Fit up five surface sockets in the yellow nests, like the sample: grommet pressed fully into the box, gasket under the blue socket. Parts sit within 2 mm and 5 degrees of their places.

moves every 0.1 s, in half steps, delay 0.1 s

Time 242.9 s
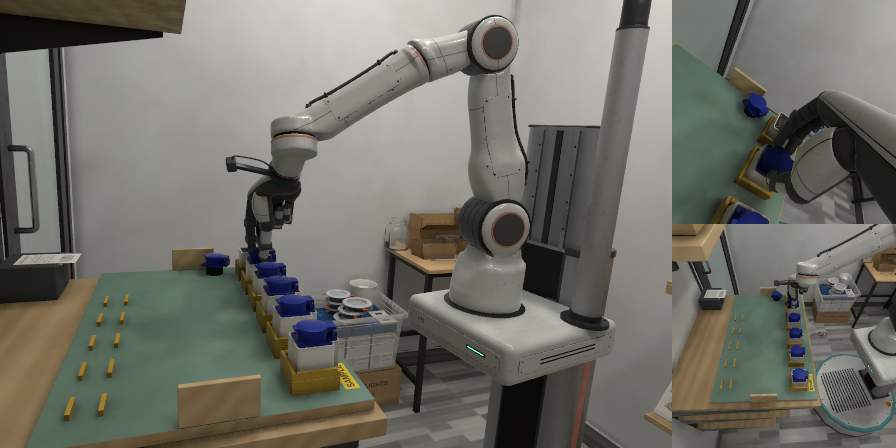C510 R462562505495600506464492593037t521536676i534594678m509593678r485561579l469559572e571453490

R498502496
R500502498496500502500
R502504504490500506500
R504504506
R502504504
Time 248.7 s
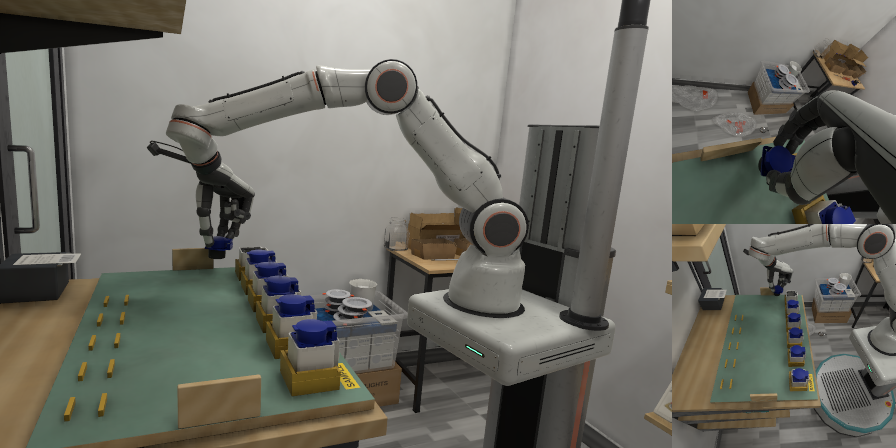C510 R434558528492600500532503595038t521536676i534595678m508595677r486558584l470558576e536467494

R568472504499470518500t502522494i498489497m500490497r499501497l500501497
R576484506497472518500r499501497
R574492506496474516500t502522495r499502498
R570506504496478516500
R552512502498484512500
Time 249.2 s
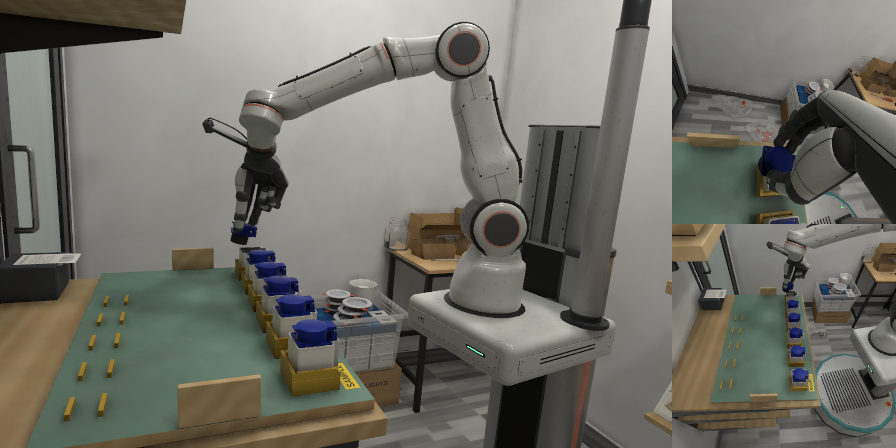C510 R451553529477597493504508600037t521536676i533594678m508595678r486560580l469559573e569453494

R526506501
hold
R498500500
hold
hold
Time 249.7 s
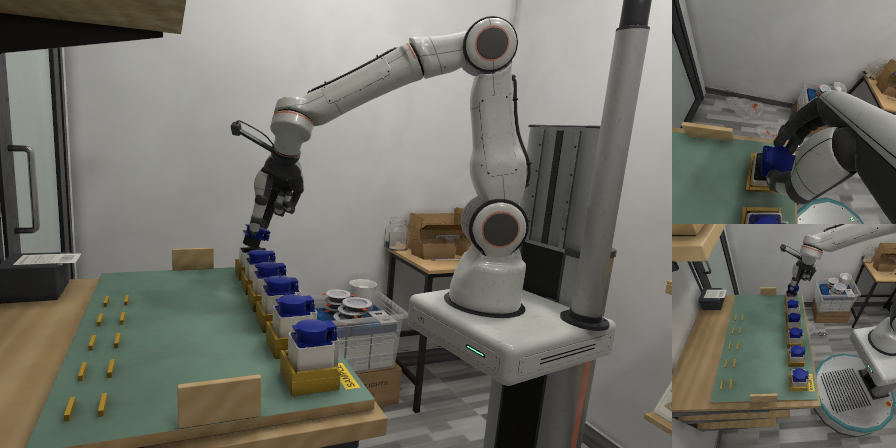C510 R456554529473596491499509600037t521536676i533594678m508595678r485560580l469559573e573452494

R502500500
R500504500500500498500
R500508500
R500510500
R502508500
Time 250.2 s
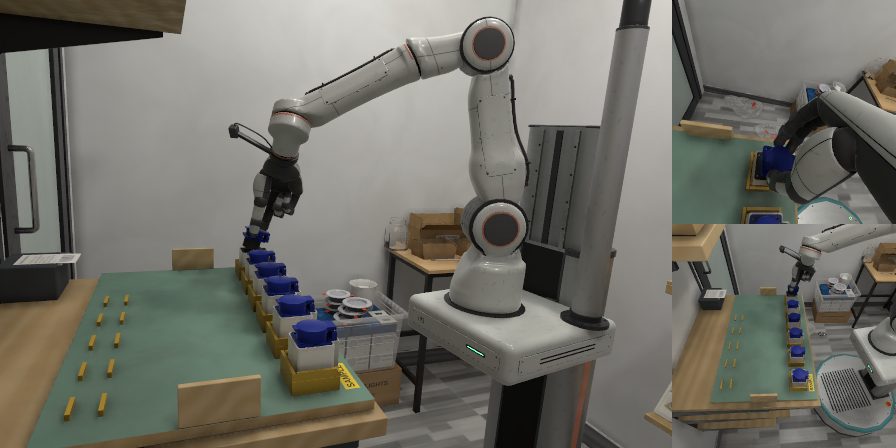C510 R456556529474596491499509600037t521536676i533594678m508595678r485560580l469559573e572452494

R504506502
R504506502502500498500
R500504500504500492500
R496502496506500484500
R490504494507500478500
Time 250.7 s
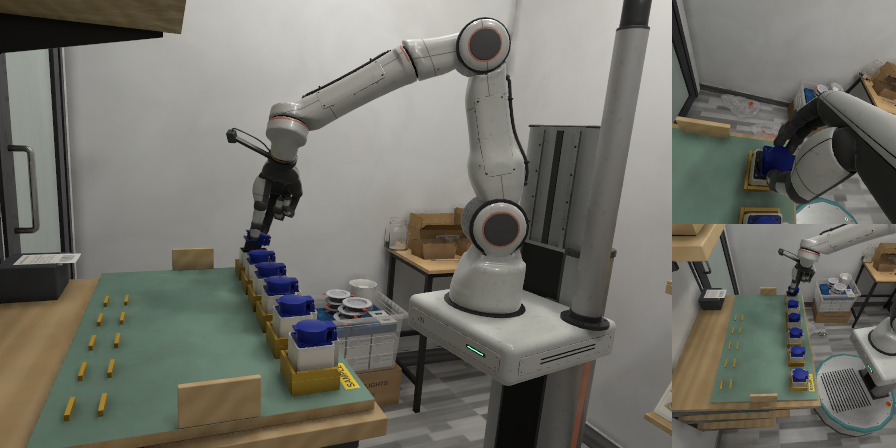C510 R456558529480598494500506600037t521536676i533594678m508595678r485560580l469559573e568453494

R486504494509500474500
R484504494509500474500
R486506494509500474500
R488506494507500476500
R490504496505500482500
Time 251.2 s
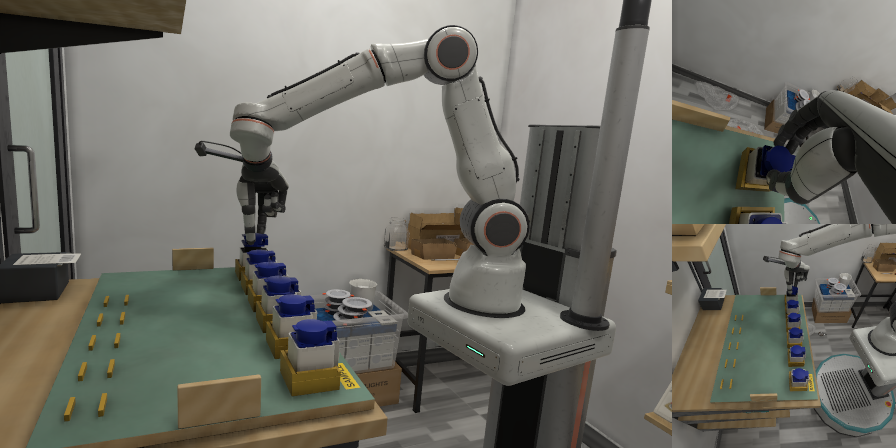C510 R453559528504600502501497600037t521536676i533594678m508595678r485560580l469559573e551459493

R494502498
R500500500500500502500
R506502502496500510500
R508506502496498512500
R506508502496500510500
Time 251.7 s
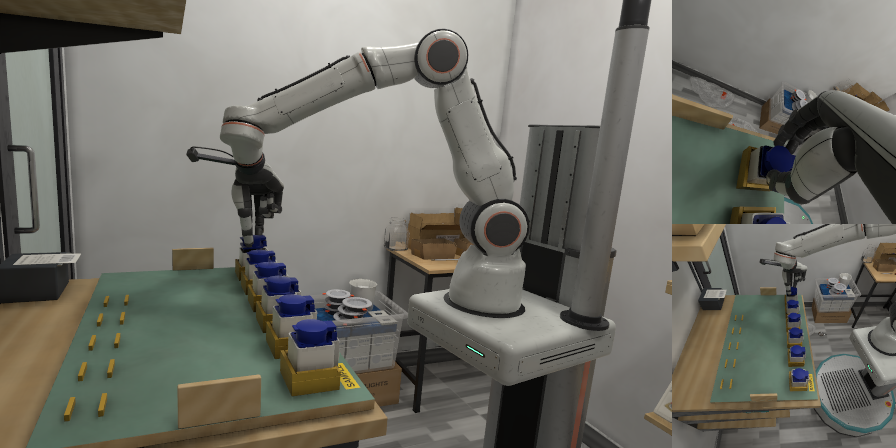C510 R453561528503600502500498600037t521536676i533594678m508595678r485560580l469559572e551459493

R504506500498500506500
hold
hold
hold
R500498500504500498500
R500500500508500494500
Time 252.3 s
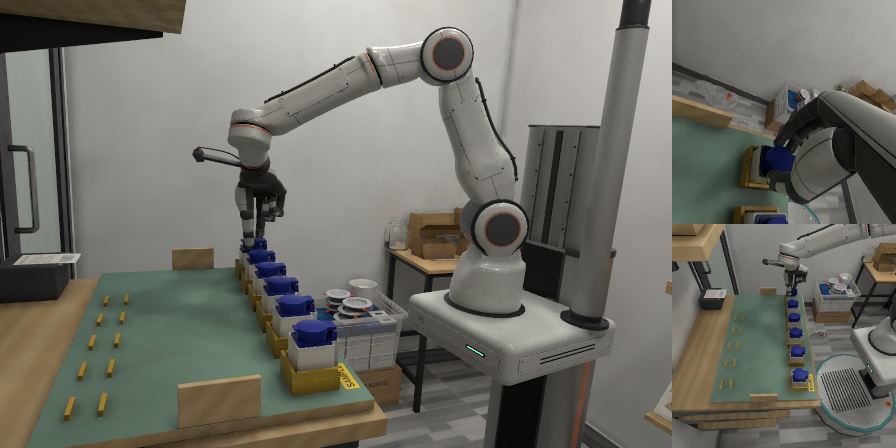C510 R453562528501600501500499600037t521536676i533594678m508595678r485560580l469559573e553458493

R500502498
R500504498502500498500
R500504498
R500502496
R502502498496500502500
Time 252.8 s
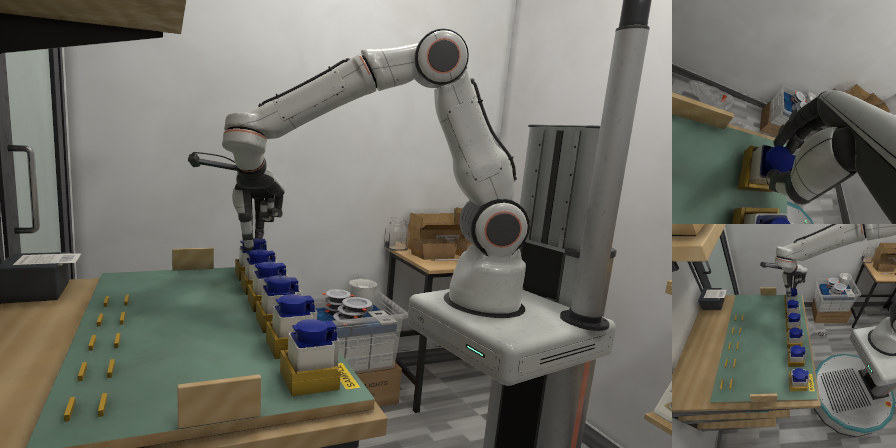C510 R453563528504600505500495600037t521536676i533594678m508595678r485560580l469559573e550459493

R504502504490500504500
R506504506
R504504502
R502502500
R502498502t501517496i499491498m500493497
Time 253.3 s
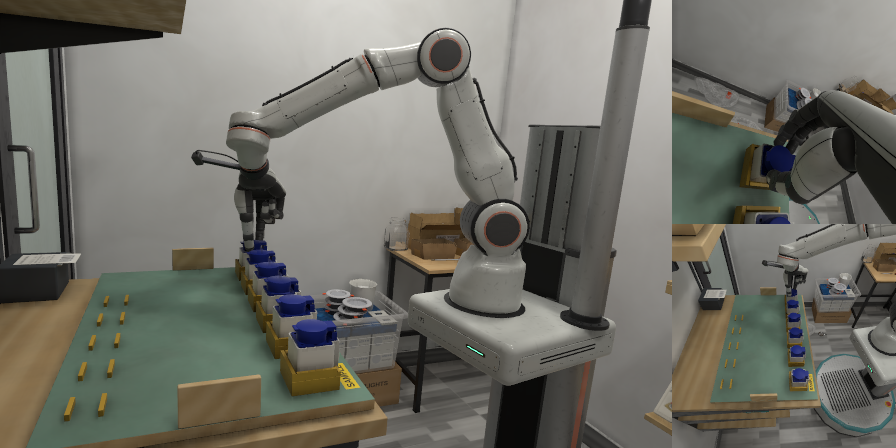C510 R453563528502600500500500600037t521537676i533594678m508595678r485560580l469559573e551459493

Rt500506499i500497499m500497499
Rt500499500i500501500m500501500
R502500500t500499500i500501500m500501500
Rt500499500i500502500m500502500
Rt500498500i500502500m500502500
Rt500495500i499506500m500506500r500499502l500499502
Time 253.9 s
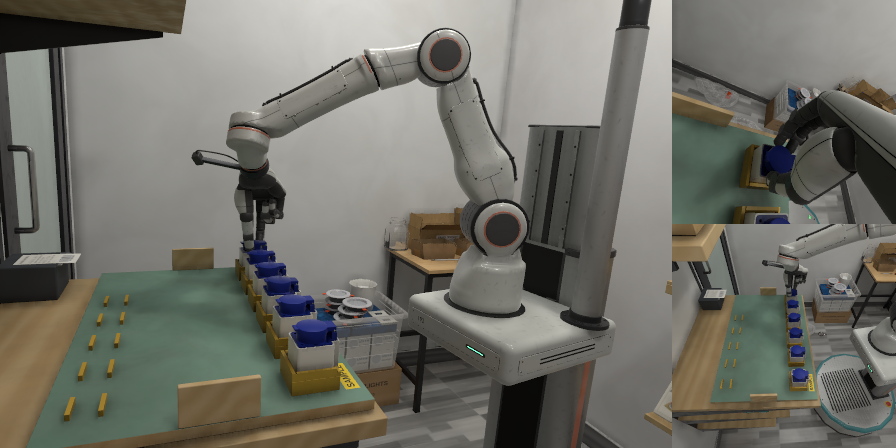C510 R453564528502600500500500600041t521534677i534597678m508597678r485560580l469559572e551459493

R502498500t500492500i500508500m500508500r501496504l500499504
Rt500495500r500498508l500498504
Rr500499506l502496505
Rr500500504l501498505
Rr500500503l501499504
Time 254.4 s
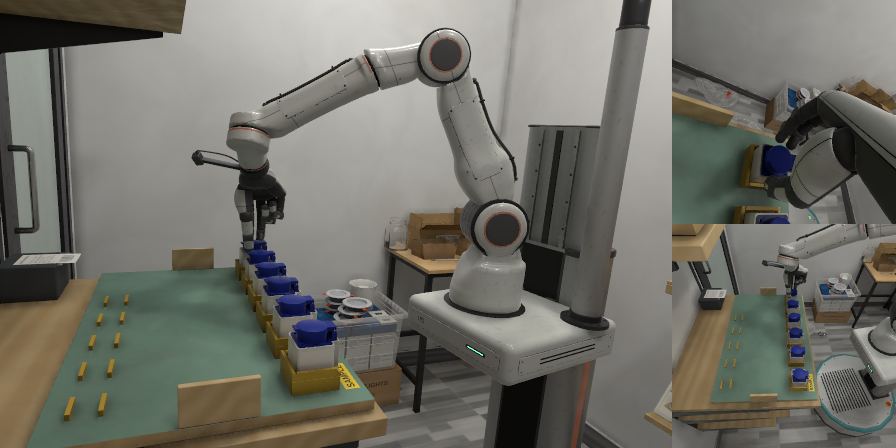C510 R453564528502600501500499600057t521527677i534605678m508606678r486557588l470555579e551459493

Rr500500503
Rr500500503l501500503
Rr500500503
R502496500r500500503l500500502
R502480500
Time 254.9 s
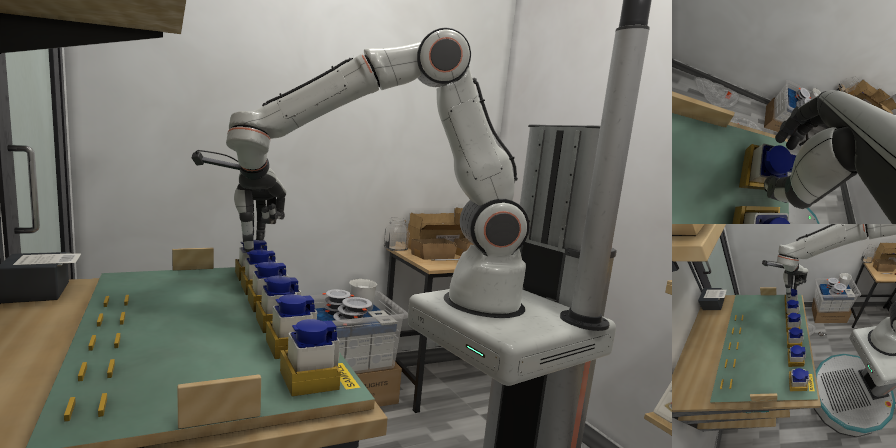C510 R453563528502600501500499600057t521527677i534605678m508606678r486557593l470555584e551458493

R502462500t501497500i500503500m500503500l500500501
R506458502t501492500i500509500m500509500
R516460504t500487500i500514500m500513500
R542434515t500484500i500516500m500516500
R569408524t500487500i500512500m500512500
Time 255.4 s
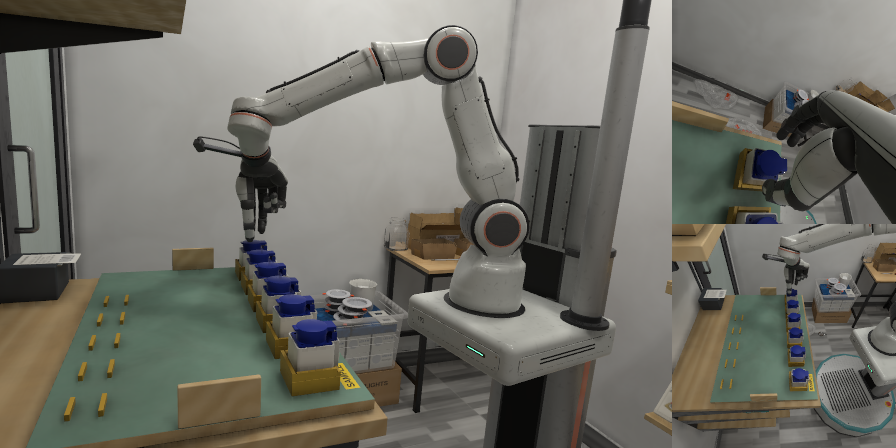C510 R455554529502600501500499600079t521517677i534617678m509617678r486557594l470555585e559456494

R577406526t500493500
R563430520
R536460511
R512488504
hold
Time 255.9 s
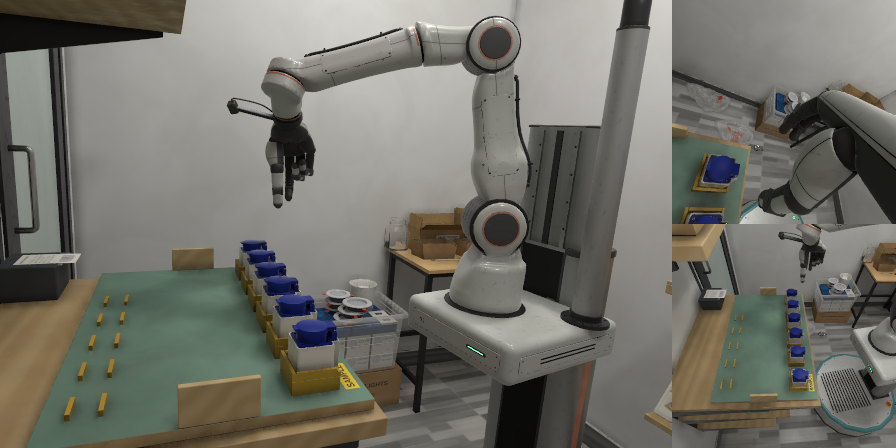C510 R470536534501600500500500600098t521507677i534626678m509626678r486557594l470555585e575452494

hold
hold
hold
R503504476t500507500i500494500m500494500
R506510448500498500500t500512500i500489500m500489500
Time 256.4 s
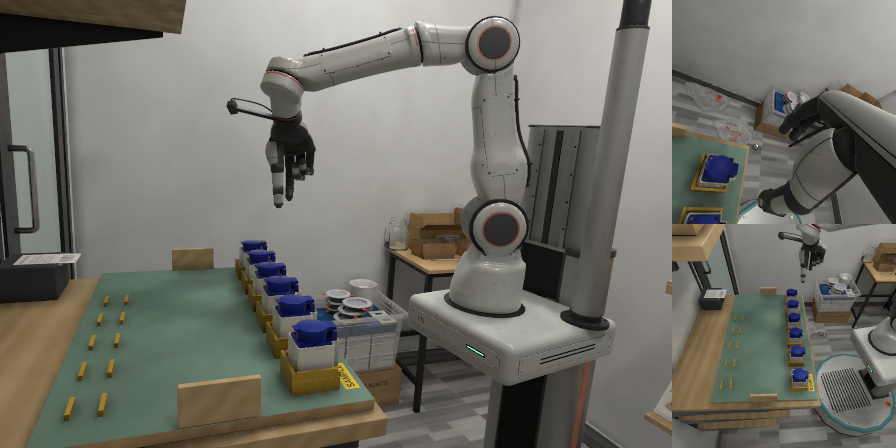C510 R470536534502600501500499600098t521507677i534626678m509626678r486557594l470555585e574452494

R509518416500494502500t500512500i500488500m500488500
R513522396500488502500t500511500i500488500m500488500
R514526382500482500500t500510500i500488500m500488500
R512526380498480500500t500509500i500495500m500495500
R512528380496478500500t500502500i500495500m500495500
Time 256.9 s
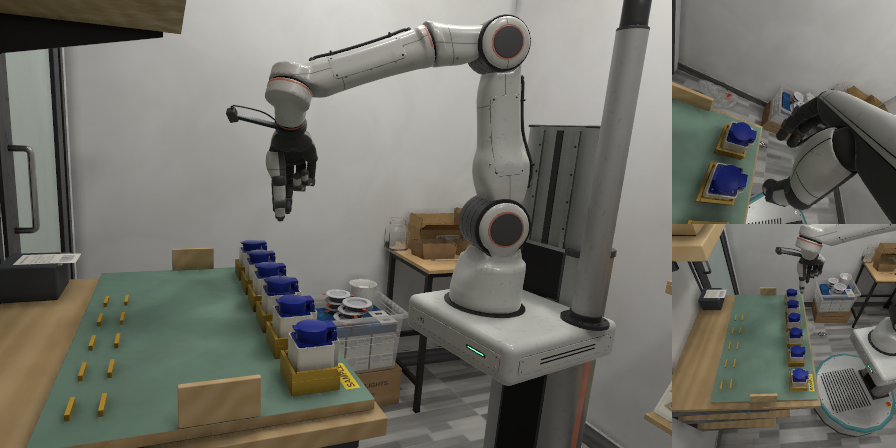C510 R472541511501600502492498600063t521524677i534608678m509608678r486557594l470555585e578451491

R514528378496476500500t500502500
R514528378496476500500t500503499i500497499r500500499l500500499
R514528380496478500500t500501500i500499500r499500500l501500500
R512528380496482500500t500504500i500498500m500498500r500500499l501500500
R512530384496484500500t500500501i500501500m501500500r500500501
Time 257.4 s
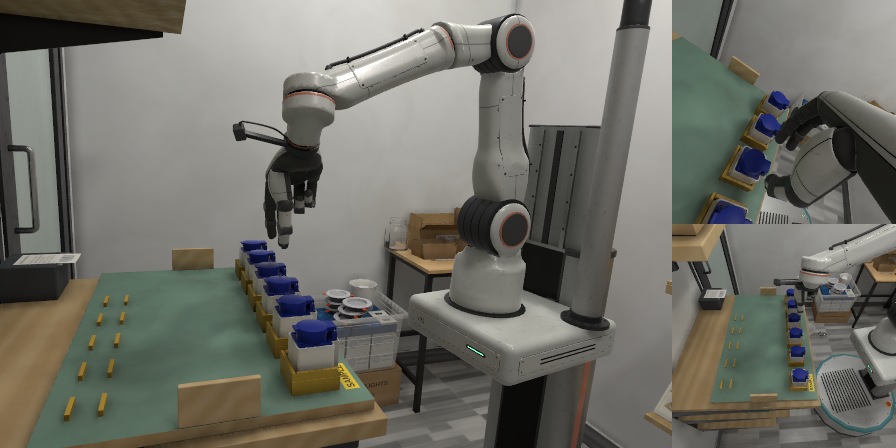C510 R476549478500600502472498596052t521530676i534603678m508604678r486557594l470555584e578452489

R509536408496490500500i500501500
R506538440496496500500m500501500
R503526470
hold
Rr500500499
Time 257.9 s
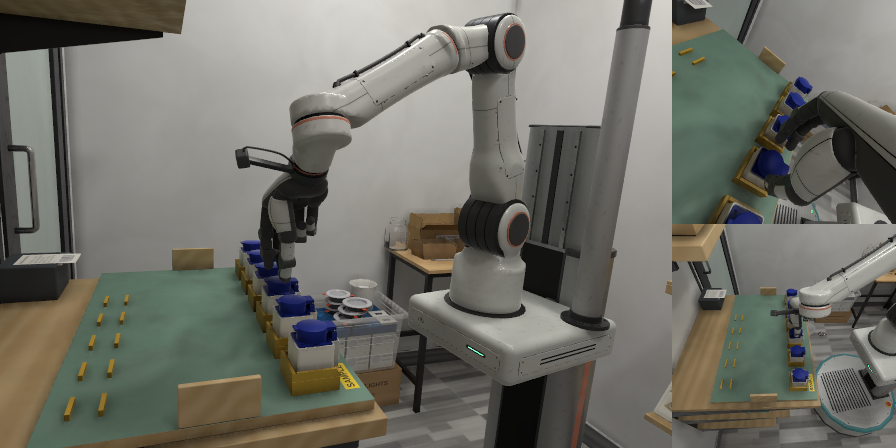C510 R478558457499600501464499593053t521529677i534604678m509603678r486557594l470555585e572453482

hold
hold
hold
R500518504498502502500
R500536506496504504500t500505499i500498500m500497500
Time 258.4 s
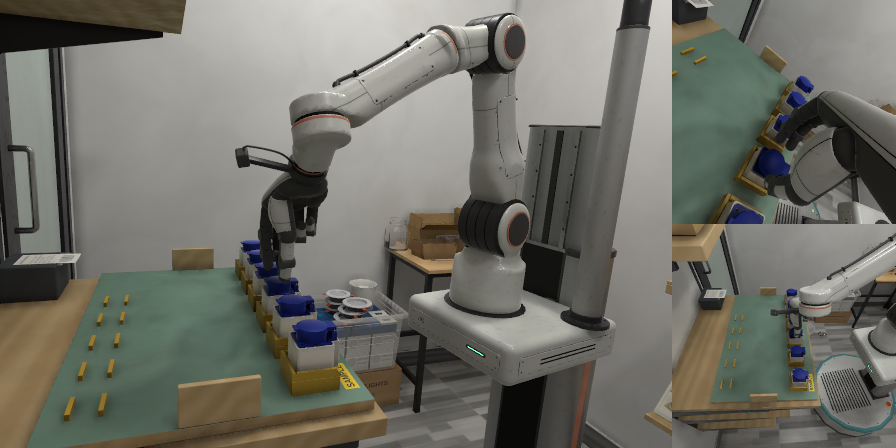C510 R478558457499600500464500593053t521529677i534604678m509603678r486557594l470555585e572453482

R502530504t500507499i500496500m500495500
R502510502i500496500m500495500
Rt500504500i500496500m500495500
Rt500498500i500496500m500495500
Ri500496500m501500500
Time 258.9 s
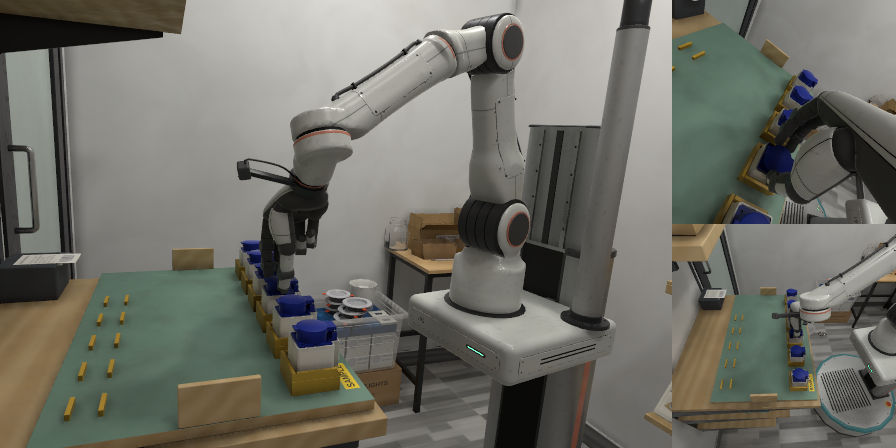C510 R478563457498600498466501594041t522535677i534598678m509598678r486557594l470555585e571453482

Ri500495500m500501500
Ri500495500
Rt500505499i499499499m500497499
R502500502t501514498i499496499m500492498r500501497l500501497
R502502502t502522496i499492498m500489497r500500496l501500496
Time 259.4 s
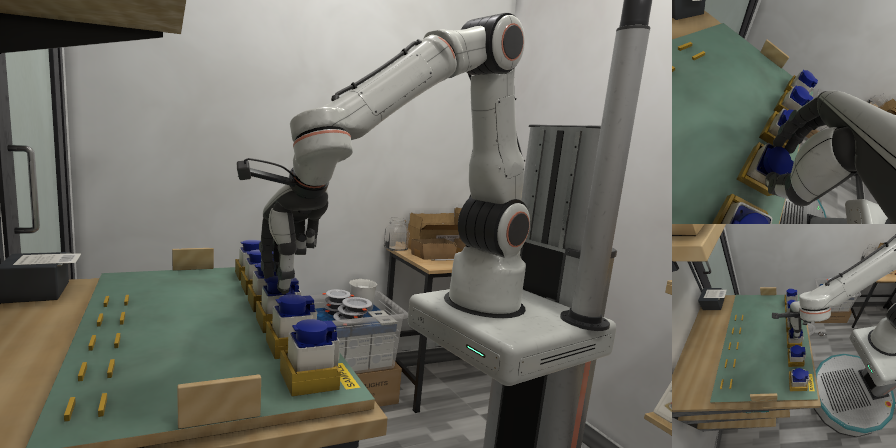C510 R478563457498600499466501594042t521533676i534594678m509597678r486557594l470555585e571453482

Rt502521495i499490498m499490497r500500496l501501496
R502502502t501519496r500500496l501501496
R502504500t501514497i499491498m500491498r500500496l501501496
Rr500501496l500501497
R500502500t501517496i498490498m500491497r500501496l500501497
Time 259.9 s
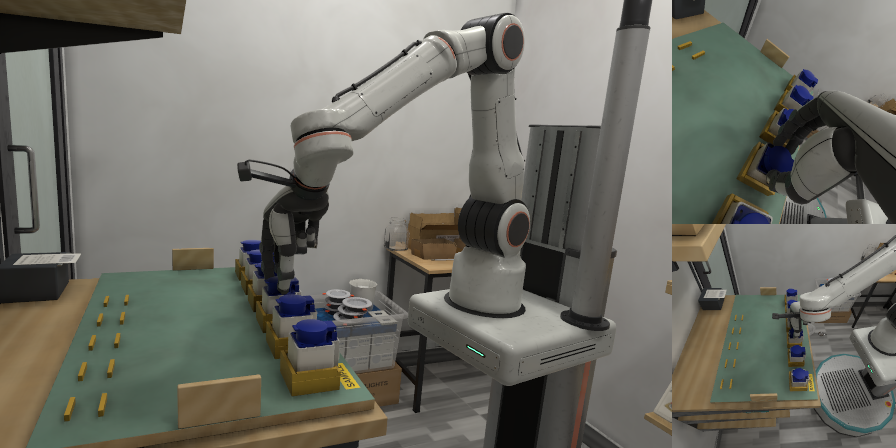C510 R478563457497600499466500594037t522536676i534595678m509595678r486557587l470557578e571453482

R500500500t501519495i498489497m499490496r500501496l500501497
R500500500t501516497i499492498m500492497
Rt500505499i500497499m500497499r500500501l500500501
Rt500499500i500501500m501501500r500499503
R500500500t500499500i500502500m500502500r500500502
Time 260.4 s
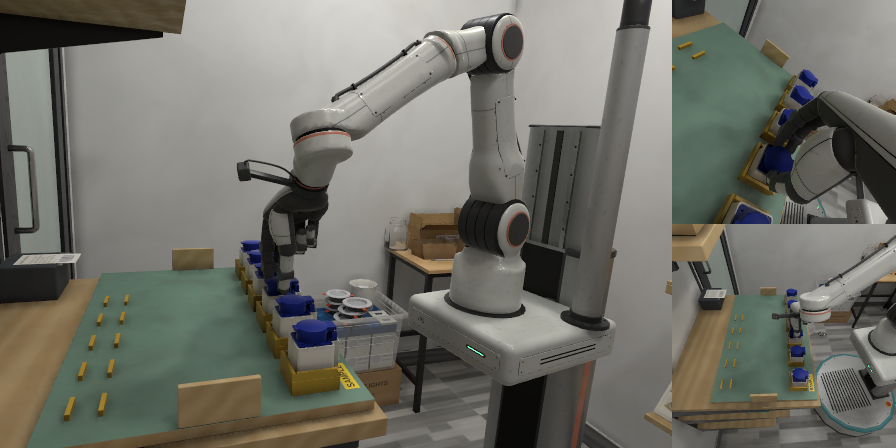C510 R478563457498600499466501594039t521535677i534595678m509595678r486558584l470558575e571453482

Rt500499500i500502500m500502500r500500501
Rt500498500i500502500m500502500
Rt500494500i500506500m500507500r500500502l500499502
Rt500493500i500508500m500509500r500500503
Rt500495500m500506500r500498504l500500504
